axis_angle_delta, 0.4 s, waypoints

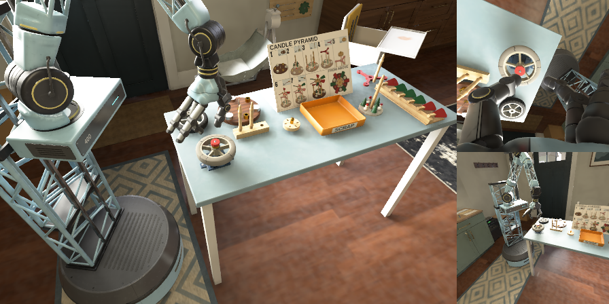R 521 79 211, -5 -11 -99, -71 -70 11, 44, tips 0 -35 176, 30 125 156, 0 32 178, -30 125 156. Base. Camera 696 -636 803, -11 70 -70, 99 13 -3

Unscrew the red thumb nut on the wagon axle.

position: 0.7 2.7 -2.8; rotation: 0.15 -0.12 -0.98 30.7; gripper: 4.4; thumb: 0.0 0.0 0.0; index: 0.0 0.0 0.0; middle: 0.0 0.0 0.0; ring: 0.0 0.0 0.0
base: 0.0 0.0 0.0
